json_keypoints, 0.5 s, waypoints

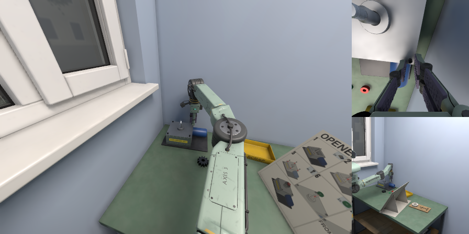R 909 117 102, 6 0 -100, 97 24 6, 16. Base. Camera 242 27 535, 82 26 -51, 30 -95 0
{"arm": {"points": [901.6, 117.8, 221.9, 891.2, 113.0, 101.0, 926.5, 121.8, 103.1]}, "base": [0.0, 0.0, 0.000]}

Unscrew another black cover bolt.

{"arm": {"points": [895.9, 119.2, 221.7, 891.8, 126.2, 101.2, 914.4, 110.8, 102.7]}, "base": [-0.2, -0.3, 0.000]}
